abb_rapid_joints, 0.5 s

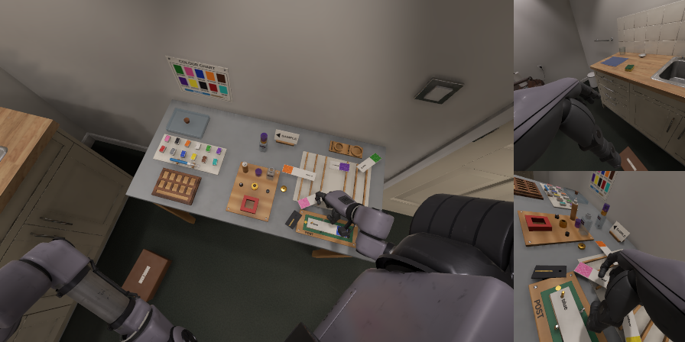R joints -58 16 114 -17 -22 56, 147 -334 54, 5 18 -98, 92 -39 -3, 28, tips 15 17 109, 24 76 110, 5 44 74, -11 40 66, -27 37 59. L joints 20 -1 105 -47 -100 85, 509 394 335, 40 14 -91, 12 -99 -10, 96, tips 15 12 123, 26 -105 124, 5 -106 125, -16 -106 122, -40 -102 103. Torso joints 730. Base. Camera 200 -40 887, 26 -26 -93, -71 -71 0
T_ROB_R: MoveAbsJ [-58.0,15.6,114.2,-16.6,-22.0,56.3], vmax, fine, tool0;
T_ROB_R: g_MoveTo 28.1;
T_ROB_R: Set_thumb [15.2,16.7,108.7];
T_ROB_R: Set_index [23.6,76.0,109.6];
T_ROB_R: Set_middle [5.0,43.6,74.2];
T_ROB_R: Set_ring [-11.3,40.4,65.9];
T_ROB_R: Set_little [-27.0,37.3,59.1];
T_ROB_L: MoveAbsJ [19.8,-0.8,104.7,-46.6,-100.1,85.4], vmax, fine, tool0;
T_ROB_L: g_MoveTo 96.0;
T_ROB_L: Set_thumb [15.0,12.0,123.1];
T_ROB_L: Set_index [25.9,-105.4,124.4];
T_ROB_L: Set_middle [5.0,-106.2,125.3];
T_ROB_L: Set_ring [-16.1,-106.4,121.7];
T_ROB_L: Set_little [-39.7,-102.0,103.2];
Set_torso [729.7];
Set_base [0.0,0.0,0.0];

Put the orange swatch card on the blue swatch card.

T_ROB_R: MoveAbsJ [-50.1,38.9,116.6,42.5,-26.9,-6.6], vmax, fine, tool0;
T_ROB_R: Set_thumb [15.2,16.6,108.7];
T_ROB_R: Set_index [23.4,75.7,109.6];
T_ROB_R: Set_middle [5.0,43.2,73.6];
T_ROB_R: Set_ring [-11.4,40.4,66.0];
T_ROB_R: Set_little [-27.2,37.2,59.2];
Set_base [-0.1,0.0,0.0];
